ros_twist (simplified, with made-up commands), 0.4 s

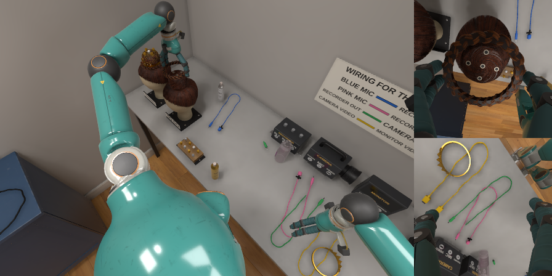R 361 -225 215, 0 0 -100, -77 64 0, 126, tips 0 -75 146, 12 74 147, -12 74 147. L 442 582 338, 0 -1 -100, 17 -99 0, 114, tips 0 67 145, 12 -64 147, -12 -65 147. Base. Camera 38 -101 948, 35 43 -84, 74 -68 -4

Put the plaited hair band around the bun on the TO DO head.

right_twist: {linear: {x: 0.000, y: 0.000, z: 0.000}, angular: {x: 0.00, y: 0.00, z: 0.00}}
right_gripper: {position: 0.126}
right_thumb: {thumb_x: 0.000, thumb_y: 0.000, thumb_z: 0.000}
right_index: {index_x: 0.000, index_y: 0.000, index_z: 0.000}
right_middle: {middle_x: 0.000, middle_y: 0.000, middle_z: 0.000}
left_twist: {linear: {x: 0.000, y: 0.003, z: -0.016}, angular: {x: 0.00, y: -0.01, z: 0.00}}
left_gripper: {position: 0.111}
left_thumb: {thumb_x: 0.000, thumb_y: 0.000, thumb_z: 0.000}
left_index: {index_x: 0.000, index_y: 0.000, index_z: 0.000}
left_middle: {middle_x: 0.000, middle_y: 0.000, middle_z: 0.000}
cmd_vel: {linear: {x: 0.000, y: 0.000}, angular: {z: 0.000}}
